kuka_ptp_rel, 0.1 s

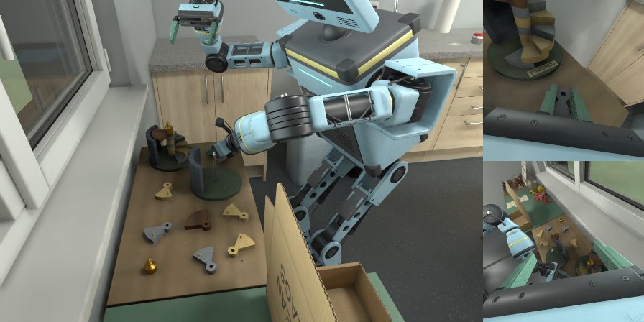R joints 98 45 -17 115 -87 94 6, 488 -208 408, 46 67 -58, 82 -57 0, 110. L joints 122 1 -125 103 7 -33 -78, 457 -168 25, 39 -72 -58, -88 -47 0, 25. Torso joints 389. Base. Camera 752 765 639, -34 -76 -56, -91 41 0

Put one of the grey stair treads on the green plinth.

L: PTP_REL {A1 1.88, A2 1.32, A3 0.13, A4 2.19, A5 0.80, A6 -0.02, A7 0.02}
L: GRIP(0.1)
